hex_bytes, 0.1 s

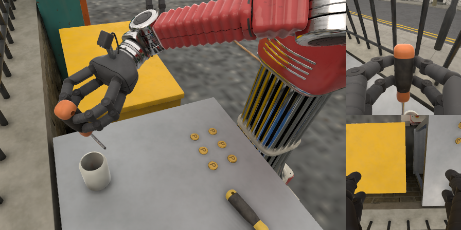R -60 263 733, 0 100 0, 40 0 -92, 126, tips 18 -74 147, 18 74 147, -18 74 147, -18 -74 147. L -153 307 293, -51 31 -80, -85 -1 53, 24, tips 19 20 147, 18 -20 146, -18 -19 146, -18 20 146. Camera 600, 5 71 71, 100 -6 0

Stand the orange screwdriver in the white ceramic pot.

8008008008008008000008008008008008008008008008008008008007F085D7EA7A689A828ED1800800800800800800800800800800800800
